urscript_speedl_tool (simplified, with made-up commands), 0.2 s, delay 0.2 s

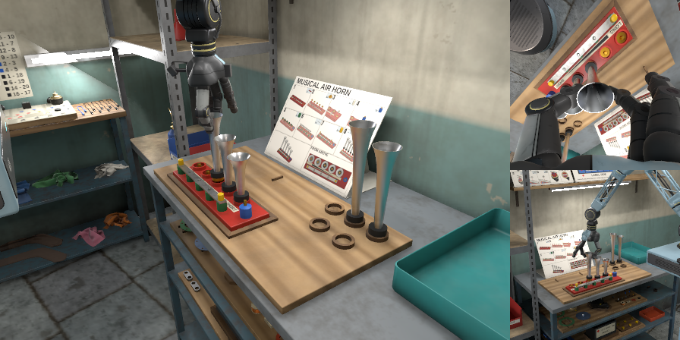R -126 297 965, 2 100 8, 23 -8 97, 33, tips 0 -30 175, 30 95 176, 0 26 177, -30 103 174. Base. Camera 523, -2 42 91, 100 4 0

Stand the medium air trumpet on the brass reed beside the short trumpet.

speedl(in_tool([0.001, 0.003, 0.009, 0.00, 0.00, 0.00]), a=5)
rq_move(225)
set_thumb([0.000, 0.000, 0.000])
set_index([0.000, 0.000, 0.000])
set_middle([0.000, 0.000, 0.000])
set_ring([0.000, 0.000, 0.000])
set_base([0.000, 0.000, 0.00])
